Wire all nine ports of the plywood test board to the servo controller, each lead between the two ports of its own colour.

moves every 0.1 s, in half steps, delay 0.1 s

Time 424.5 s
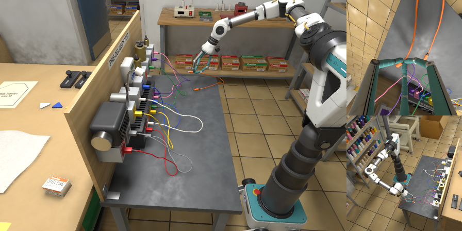C540 R540660551458591499502500400002t500491699i504504699m495505698e652563545

R525476374
R512482369499496503500
R507486367
R504488366499496503500
R501490365
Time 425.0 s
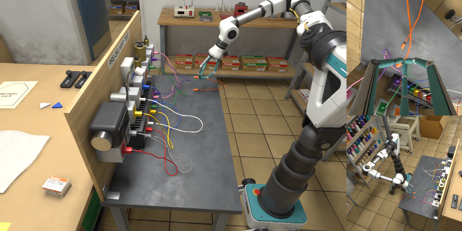C540 R544656523457590498504500400002t500491699i504504699m495505699e656555544

R497490365499496503500
R487494367
R478496371
R469502376500498500500
R461504382
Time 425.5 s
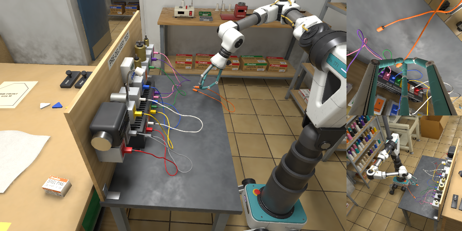C540 R541655494456590497507500400002t500491699i504504699m495505699e646568546

R452508388e393612483
R444508394501500502500e386606469
R439512396
R435514398
R429516403
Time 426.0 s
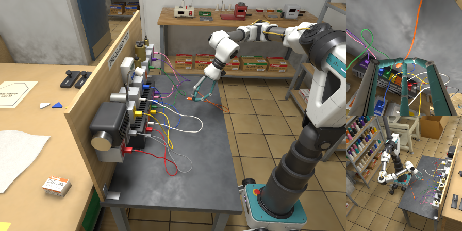C540 R529658470456590497507500400002t500491699i504504699m495505699e620594541

R421518411
R407520424
R396522438
R392526453e424530436
R395528465t500509497i491493496m508494496
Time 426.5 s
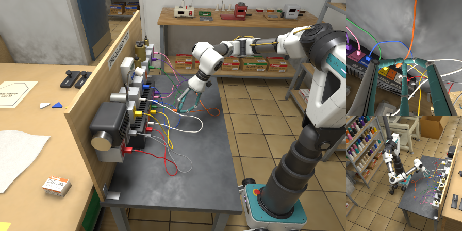C540 R509663453456590497507500400002t500491699i504504699m495505699e596611526

R415532478t500510496i489492495m509493495
R439528488t500511496i488491494m511492495
R469520495
Rt500508498i492494497m506495498
hold
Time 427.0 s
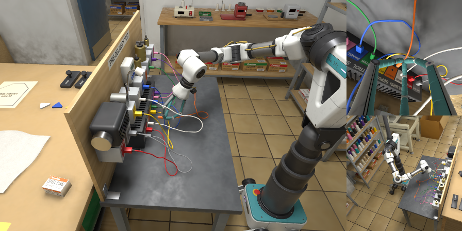C540 R493669449456590497507500400001t500491699i504504699m495504698e586615516

Rm506495497
Rm507495497
hold
hold
hold
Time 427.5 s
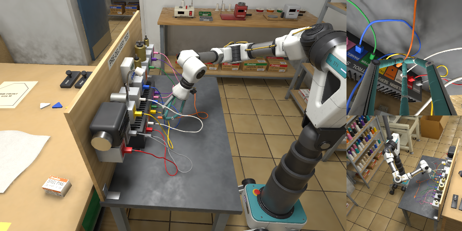C540 R493669449455589497507500400001t500491699i504504699m495504698e586615516

hold
hold
hold
R487496500501500497500
R474494501500498496500
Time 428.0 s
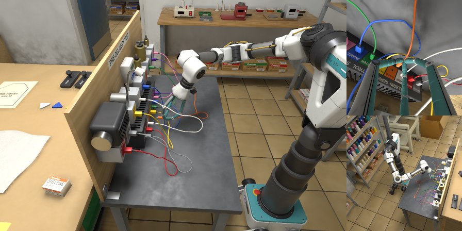C540 R493669449455589497507500400001t500491699i504504699m495504698e586615516

R465494501500498496500
R468496502
R471496500
R476496500502500499500
R476496500
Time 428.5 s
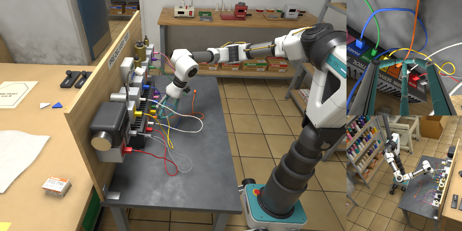C540 R486669450458591497508500400001t500491699i504504699m495504698e582614512

R479498498
R487498500
hold
Rm505494498
hold
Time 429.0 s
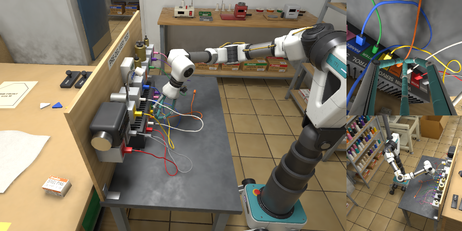C540 R483669450459591497508501400001t500492699i505504700m496505698e580614510

hold
R489496501
R483496501
R478494501
R476494500
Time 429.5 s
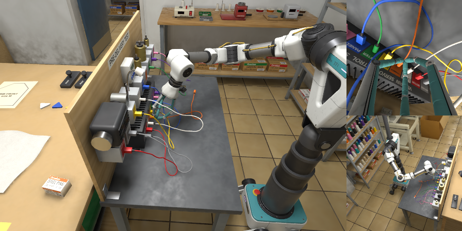C540 R482669450459591497508501400002t500492699i508504700m499505698e579614510

R478494499499500503500t500509497i486492494m504493497
Rt500508497i487493495m503494498
Rt500507498i487493495m501494499
Rt500508497m502494498
Rt500507498m501494499
hold
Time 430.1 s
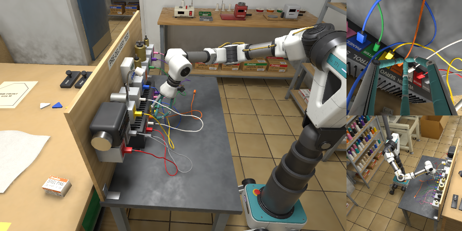C540 R481668450459591497508500400003t500492699i509505701m500505697e578614509

R489500501
R489502501
R491504500
R495504498
R500500491
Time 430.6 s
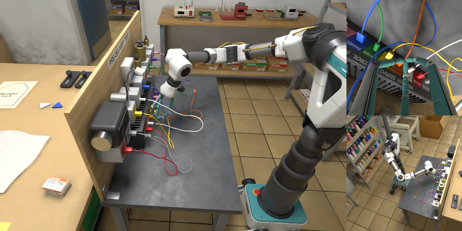C540 R481669450459591497508500400003t500492699i509505701m500505697e578614509

R508496488
R508496488
hold
hold
hold
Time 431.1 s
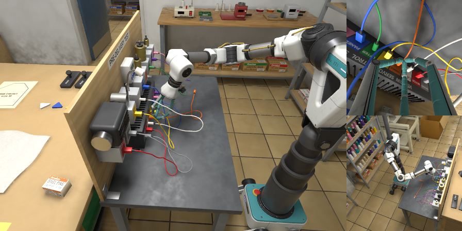C540 R481668449458591497508500400001t500491700i507504700m498502698e578614509

Rm504497498
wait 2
Ri491495496m503498498
Rt500503498i497498497m498501500
Rt500496499i504503499m492505501
Rt500493500i508505500m489507502
Rt500493501i508505501
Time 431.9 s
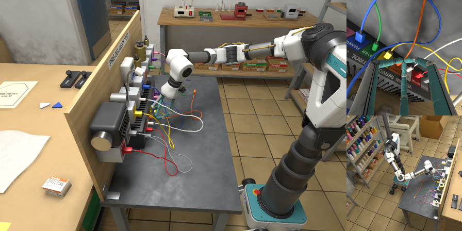C540 R481668449458591497508500400003t500490699i507503699m495503697e578614509

hold
R506490499t500499500
R519474502
R537458505t500496500i504502500m496502500
R560452505t500494500i505503500m495503500
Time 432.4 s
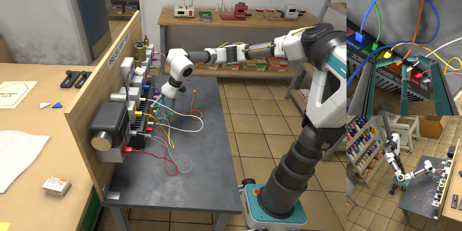C540 R482667449458591497508500400020t500483699i514508700m486508699e579613510

R579456508
R594470512
R601482519499502498500
R602488530501506497500e563480559
R594490542501514497500
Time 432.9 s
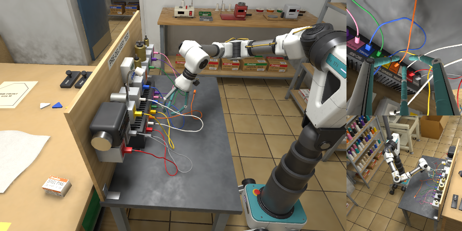C540 R499659451458591497508500400032t500478699i519511700m481511699e588611519

R583490554500526496500
R571492567497538495500
R561490575497544493500
R555492580498546492500
R551492582498546492500
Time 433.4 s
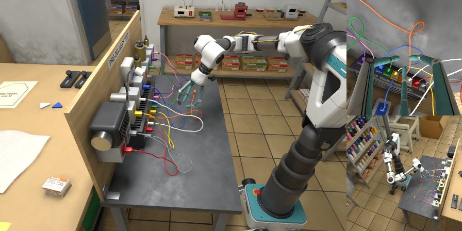C540 R517658465460592504487499401032t500477699i519511700m481511699e601606530

R547494582499544494500
R543498584499544494500
R539502583499544494500
R532504578500544496500
R527506571502544499500
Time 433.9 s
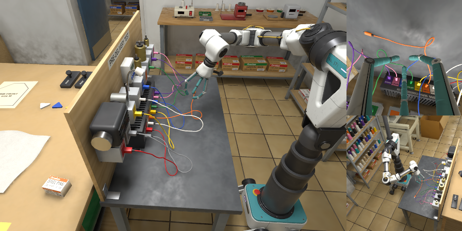C540 R528657485469594516454499411032t500477699i519511700m481511699e612600537

R522508567503544501500
R517510565503544501500
R512512563503542501500e522500505
R508514560503540501500e522538494
R508516560503542503500e524580480
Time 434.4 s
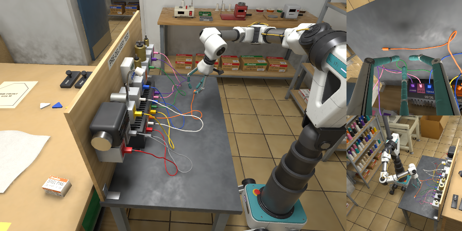C540 R533660502476594526427500432032t500477699i519511700m481511699e618597540

R510518564503544503500e522604466
R509520566505546502500e520604462
R508520569504546500500e514592458
R507518563504542500500e508576461
R507514554503536501500e506560464
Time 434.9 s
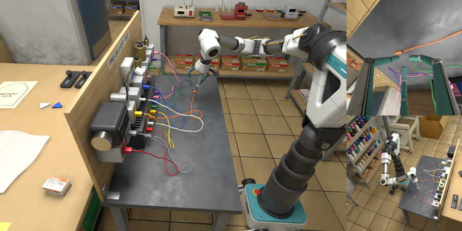C540 R535664517485593534408500460032t500477699i519511700m481511699e622617533

R506508532503524501500e503538479
hold
R501498502
hold
hold
